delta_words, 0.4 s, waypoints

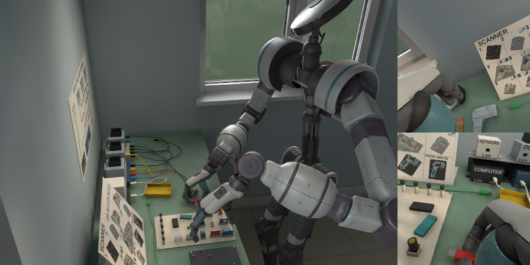R -7 1180 1413, 3 91 -41, -100 4 1, 2, tips 24 41 132, 27 73 135, 9 54 88. L 54 858 911, 0 100 0, 89 0 46, 119, tips 21 14 152, 30 -130 154, 6 -130 154. Base. Camera 1911, 0 49 87, 100 -1 0

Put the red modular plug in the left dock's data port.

R up 20 tipaway 0 close 2t501506498i501493497m500500493 L down 1t500500500m500500500 B500500500
